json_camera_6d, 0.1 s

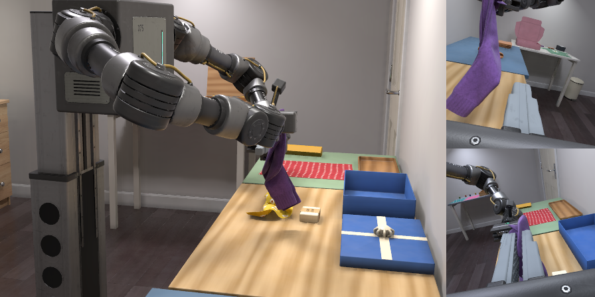R 131 -74 1473, 22 -13 97, 98 4 -22, 6. L 99 7 1670, -28 19 -94, -96 -7 27, 0. Base. Camera 523, 1 -98 -20
{"right": {"position": [0.131, -0.074, 1.473], "rotation": [0.013, -0.991, -0.135, 0.975, 0.042, -0.217], "gripper": 0.006}, "left": {"position": [0.099, 0.007, 1.670], "rotation": [0.013, -0.980, -0.200, -0.960, -0.068, 0.273], "gripper": 0.000}, "base": [0.000, 0.000, 0.000]}

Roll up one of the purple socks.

{"right": {"position": [0.137, -0.085, 1.479], "rotation": [0.013, -0.980, -0.196, 0.960, 0.067, -0.273], "gripper": 0.006}, "left": {"position": [0.100, 0.007, 1.670], "rotation": [0.013, -0.980, -0.200, -0.958, -0.070, 0.277], "gripper": 0.000}, "base": [0.000, 0.000, 0.000]}
